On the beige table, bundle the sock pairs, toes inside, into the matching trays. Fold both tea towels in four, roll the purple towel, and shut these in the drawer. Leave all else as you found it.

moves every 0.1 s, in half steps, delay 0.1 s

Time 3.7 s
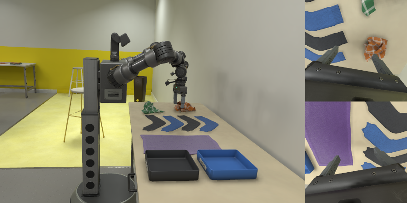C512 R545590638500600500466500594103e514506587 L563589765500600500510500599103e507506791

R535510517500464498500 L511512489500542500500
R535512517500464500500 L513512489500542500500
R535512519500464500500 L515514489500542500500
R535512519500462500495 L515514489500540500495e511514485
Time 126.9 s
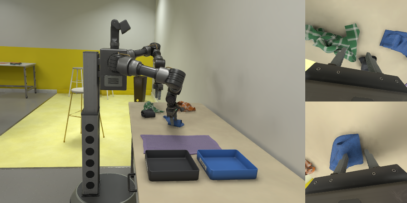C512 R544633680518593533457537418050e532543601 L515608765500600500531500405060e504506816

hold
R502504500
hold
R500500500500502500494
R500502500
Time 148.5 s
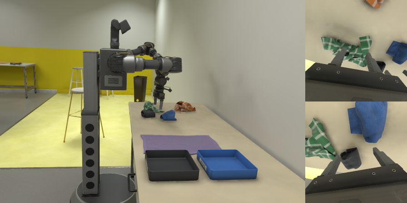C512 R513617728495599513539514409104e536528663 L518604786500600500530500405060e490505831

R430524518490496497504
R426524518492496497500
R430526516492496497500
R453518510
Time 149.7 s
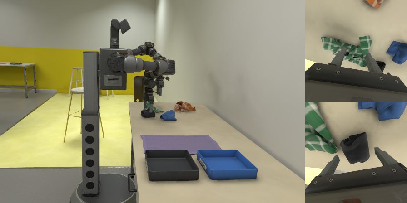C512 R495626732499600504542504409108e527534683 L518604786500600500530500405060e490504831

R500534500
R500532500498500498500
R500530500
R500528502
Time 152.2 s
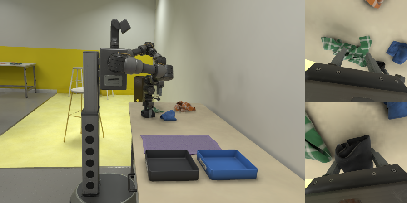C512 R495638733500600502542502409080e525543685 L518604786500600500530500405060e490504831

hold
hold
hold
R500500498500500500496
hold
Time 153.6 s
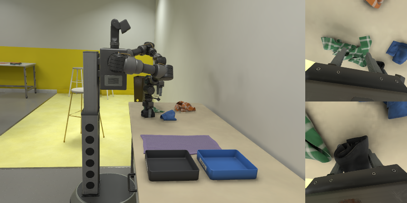C512 R495638733500600502542502409062e524543685 L518604786500600500530500405060e490504831

hold
R500500500500500500496
hold
hold
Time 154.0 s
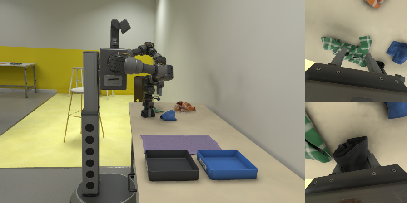C512 R495638733499600502542502409054e524543685 L518604786500600500530500405060e490504831

hold
R500500498500500500496
hold
R500500500500500500496
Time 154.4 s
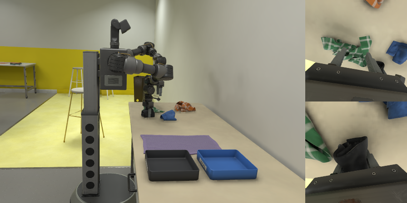C512 R495638733499600502542502409051e524543685 L518604786500600500530500405060e490504831

R500500500
R500500500500500500496
hold
R500500500500500500497
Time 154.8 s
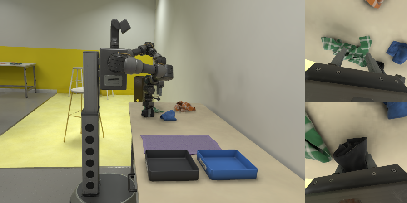C512 R495638733500600502542502409043e525543685 L518604786500600500530500405060e490504831

hold
hold
hold
R500500500500500500496
hold
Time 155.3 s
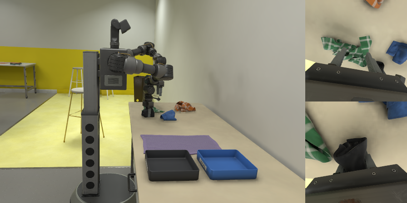C512 R495638733500600501542502409037e524543685 L518604786500600500530500405060e490504831

R500500500500500500496
hold
R500500500500500500496
hold
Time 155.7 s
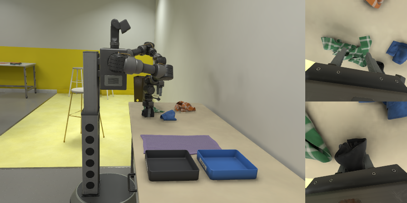C512 R495638733500600501542502409031e524543685 L518604786500600500530500405060e490504831

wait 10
R501484492
R503468486500502500500
R505454484500504500500
R505454484
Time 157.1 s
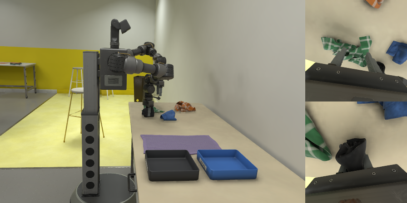C512 R495635731500600501542501409030e526541684 L518604787500600500530500405060e490504831

R505454484500504500500
R505454484500504500500e513462483
R505454484500504500500e511456487
R505458484500504502500e511452489
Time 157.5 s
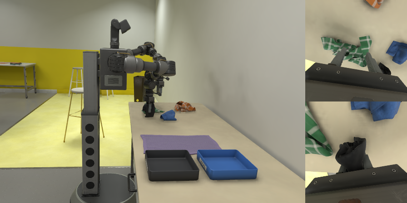C512 R497626729500600502539502408030e528534681 L518604786500600500530500405060e490504831

R503472490e507466493
hold
hold
hold
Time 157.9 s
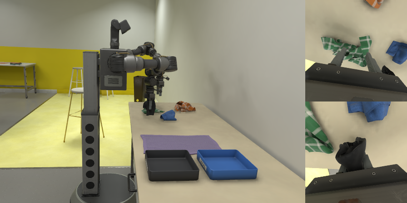C512 R497620727499600502537502407030e529528679 L518604786500600500530500405060e490505831

hold
hold
hold
hold
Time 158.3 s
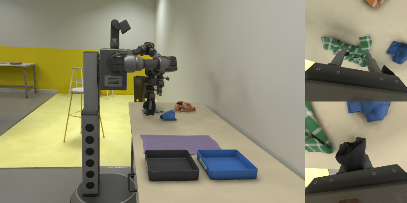C512 R497620727499600502537502407030e529528680 L518604786500600500530500405060e490505831

hold
hold
hold
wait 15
R518492471500502498500 L500500498
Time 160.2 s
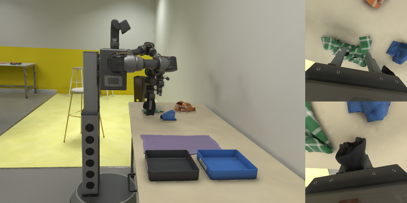C512 R497620727499600502537502407030e529528680 L518604786500600500530500405060e490505831

R537484443500504498500 L502500496
R552478422500504500500 L502500494
R551480420500504502500e529462418 L505498490
R549480420498504500500e522450424 L505500488
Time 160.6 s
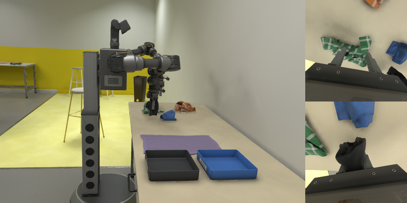C512 R504617716499600502535502407030e534525670 L518604786500600500530500405060e491505831

R544480421498504500500e518454421 L505500490
R542482421498504500500e517470415 L505500490
R543484419500506500500e513478411 L505500486
R541486417500506500500 L508500481
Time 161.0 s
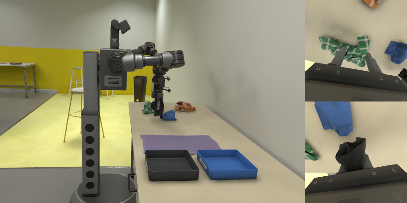C512 R513614701500600501533501406030e538517654 L519604784500600500530500405060e492505829

R539486415 L510500479
R533488414498504500500 L512502475
R529488414498504500500 L512502471
R523492414498504500500 L515504463e527494468
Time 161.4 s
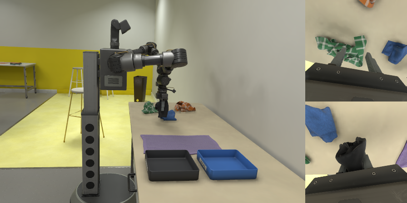C512 R521611684500600501530501404030e539514636 L521604779500600500530500405060e495505826

R519494409498504500500 L519504457500502500500
R515496409498506500500 L522504454
R514496407498506500500 L522504450
R512498405496506500500e475492410 L522506448
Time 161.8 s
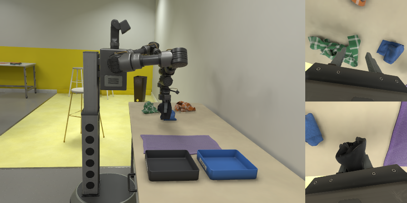C512 R524610667500600500526500404030e537513617 L525605771500600500530500404060e501504819

R512496403e467490409 L522508446
R514496403496506500500e463492409 L523508444500502500500
R512498403496506500500e459498408 L523508442
R514498401496506498500 L523508440
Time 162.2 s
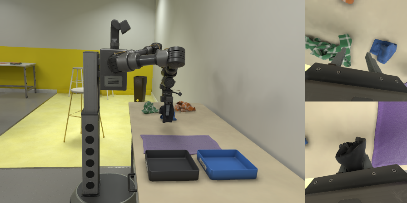C512 R527610648500600498523498403030e532512599 L530607761500600501529501404060e508506810

R514498401496504498500 L521510439
R514498401496506500500 L521510441
R512498401496506500500 L519510443498502498500
R512498399496506500500 L517512443
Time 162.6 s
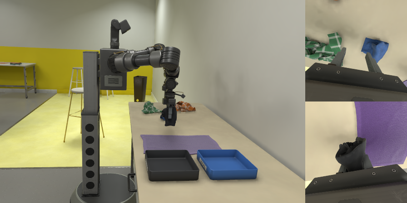C512 R530609629501600496520496402030e522512581 L534608749500600501529501404060e513508799

R512498401496504500500e437502431 L514510447
R512498401496504500500e437502437 L512510449
R514498401496506498500e438506445 L510512453502502500500
R514498401496506498500 L508514454504502502500
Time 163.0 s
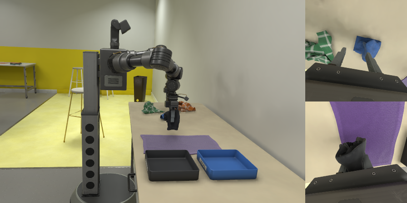C512 R532609609501600494517494402030e509514567 L537611739500600500528500404060e517510789

R512500401496506500500 L505514458508500503500
R508500400494504500500 L505516460510500503500
R504500396492502499500 L503520462512500503500e510508423
R497502391490500497500 L503524462512500503500e508510424
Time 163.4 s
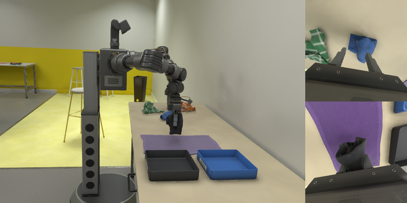C512 R535609590501600491513491401030e498516557 L538614730498600505527506404060e520513778

R489502389490500497500 L503524464512500503500e506516424
R481504386492500499500 L503526464512500503500e504524428
R477504386492500499500 L501528464512500503500e502528430
R475506388492500499500 L501530464512500501500
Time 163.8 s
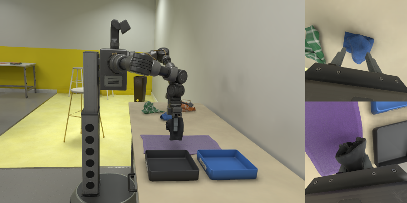C512 R532610568502599486513486402030e485520549 L539619723496599513527514405060e522516763

R475506392490500497500 L499530464512500501497
R474508400490500499500 L499532468512500503497
R475508406490500499500 L498530470510500503500
R481508414490500499500 L500518480
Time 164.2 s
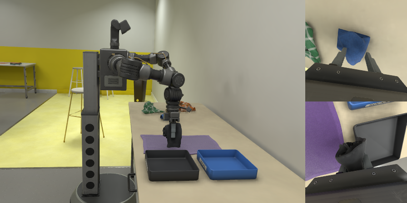C512 R528611547503598481514480403030e472526544 L539625716494598521527522406057e521522749

R484510424492500497500 L499508492504500500500
R489514435492500497500
R493518443 L500500500500500500500
R494526449494500500500
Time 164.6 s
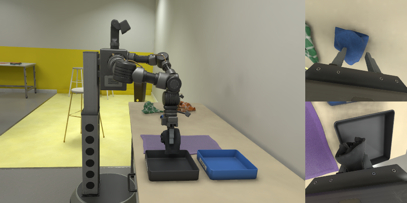C512 R525614532504597476513476404030e466529543 L539627714493597524527525407057e520525743

R496532455
R497538460496500500500 L500500502
R499538468496500500500
R500524480
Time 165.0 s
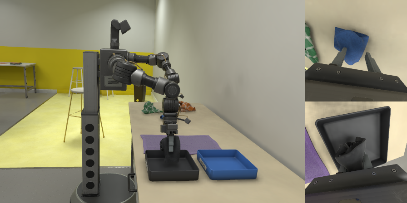C512 R524621524503596474513474404030e466530543 L539627714493597523527524407057e520525743

hold
R500500500
hold
hold
hold
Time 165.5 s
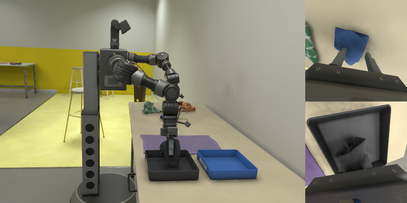C512 R524623522504596473513473405030e467530543 L539627714493597523527524407057e520525743

hold
R500498504 L500502502
hold
hold
L500500502
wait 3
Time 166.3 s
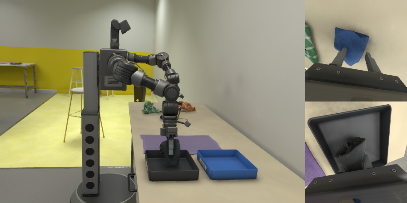C512 R524623522504596473513473405030e467530543 L539627715493597523527524407057e520525744

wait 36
R500510494
R501522488502500500500
R501530484
R501532484504500500500
R503530484
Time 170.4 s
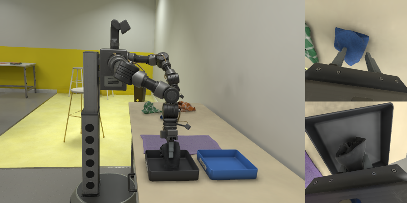C512 R524626520503596474513474404030e469530543 L539627715494597523527524407057e520525744

R501530484e516510505 Le502500500
R501530484502500500500e516512505 Le502500500
R501528486502500500514e514514505 Le502500500
R503516490 L500498500
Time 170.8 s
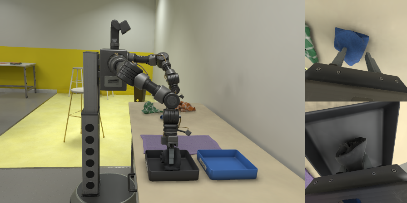C512 R525633517503597475513475404030e472532544 L539627715494597523527524407057e520525744

hold
hold
R498498502500500500515
R498498500
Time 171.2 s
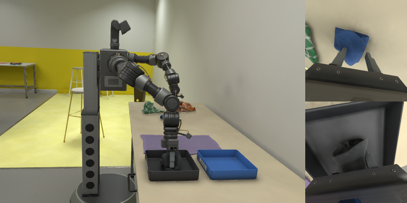C512 R525635516503597476513476404044e474532545 L539627715493597523527524407057e520525744

hold
hold
hold
hold
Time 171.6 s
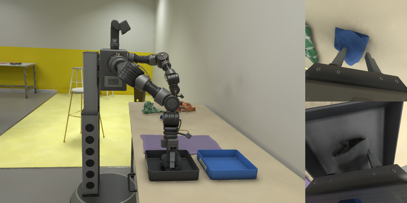C512 R525635516503597476513476404059e474532545 L539627715493597523527524407057e520525744

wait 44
R500498502500500500514
hold
hold
R500498500
R500498500500500500515
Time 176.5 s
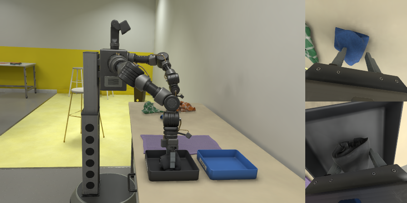C512 R525635516503597476513476404073e474532545 L539627715493597523527524407057e520525744

hold
R500498500
hold
R500496502
R500480506
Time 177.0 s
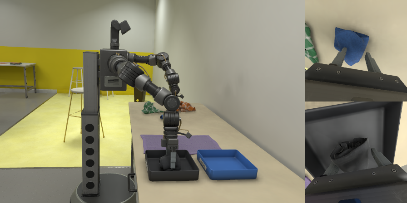C512 R525634516503597476513476404088e474532545 L539627715493597523527524407057e520525744

R499464508
R497452510
R497450512500500500503
R497450514
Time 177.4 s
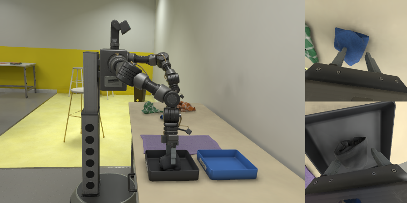C512 R525629517503597476513476404088e470531544 L539627715493597523527524407057e520525744

R497452512500500500504
R499452512
R499454510
R499468508
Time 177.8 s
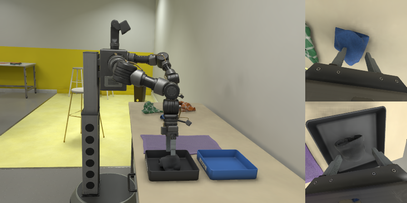C512 R524619519504597476513476404092e466531543 L539627715493597523527524407057e520525744

hold
hold
hold
hold
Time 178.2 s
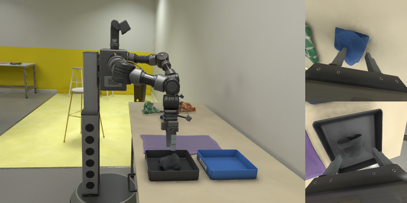C512 R524615520504597476513476404092e465530542 L539627715493597523527524407057e520525744

hold
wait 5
L500508502504500500500
L500516502508500503500
L498524500510500503500
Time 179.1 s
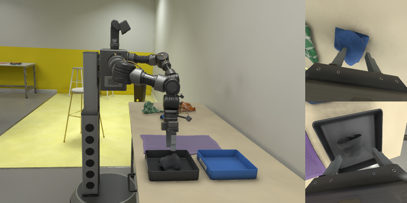C512 R524615520503597476513476404092e465530542 L539627715493597524527525407057e520525743

L500524500510500503500
L498522502510500503500
L500520502510500501500
L504522496508502501500e488550473
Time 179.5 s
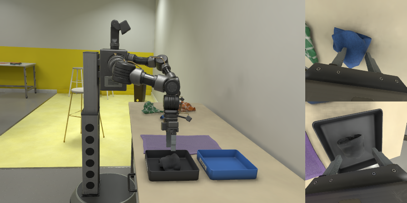C512 R524615520503597476513476404092e465530542 L539632715491595530526532409057e518530736

L500522500508500503491e489568483
L496516504508500503500e489554493
L495508508504500500490e498526500
L500502504e502502500
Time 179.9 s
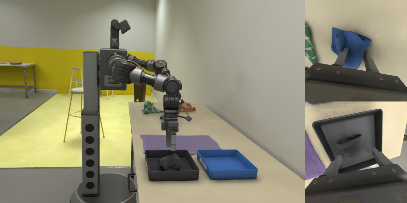C512 R524615520503597476513476404092e465530542 L539636715490593536526537411048e516540733

L500502504500500500494e500496502
hold
L500502502500500500494
L500504502
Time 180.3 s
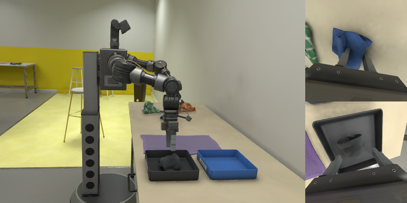C512 R524615520503597476513476404092e465530542 L538636716490593536525538411039e516540733

L500504504500500500494
L498504504e500494504
L498504504498500500494
hold
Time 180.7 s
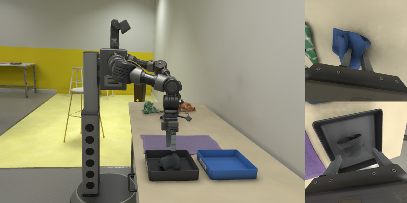C512 R524615520503597476513476404092e465530542 L538636716490593537525538411028e516540733

L500506502498500500493
L500508502
L500508502500500500491
L500508502500500500491
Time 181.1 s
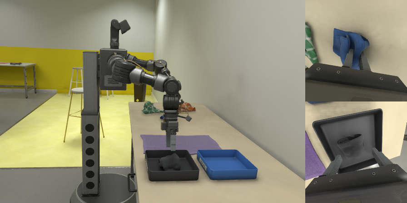C512 R524615520504597476513476404092e465530542 L538636717490593536525538411018e516539733

L500508500498500502493
L500508500498500502493
L500508500498500500493
L500510500498500500494
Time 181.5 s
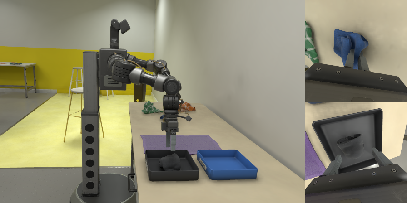C512 R524615520504597476513476404092e465530542 L538636717490592537525538411013e516539733

L500508500498500500494
hold
hold
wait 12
R505490514 L500500502486498497500
